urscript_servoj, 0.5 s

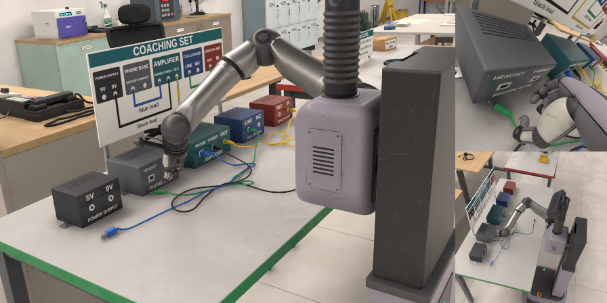R joints 120 9 47 98 82 74 -29, 537 -27 45, 22 12 -97, 48 -88 0, 13, tips 14 21 90, 14 57 92, 5 36 63, -8 34 55. Torso joints 677. Base. Camera -312 862 546, 56 -76 -34, -82 -57 -6
servoj([2.0953, 0.1632, 0.8282, 1.7121, 1.4358, 1.2874, -0.5060])
rq_move(214)
set_thumb([0.014, 0.021, 0.090])
set_index([0.014, 0.057, 0.092])
set_middle([0.005, 0.036, 0.063])
set_ring([-0.008, 0.034, 0.055])
set_torso([0.677])
set_base([0.000, 0.000, 0.0000])

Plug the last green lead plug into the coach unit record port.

servoj([2.0409, 0.1293, 0.8152, 1.6475, 1.4132, 1.2615, -0.5106])
set_base([0.000, 0.000, -0.0002])
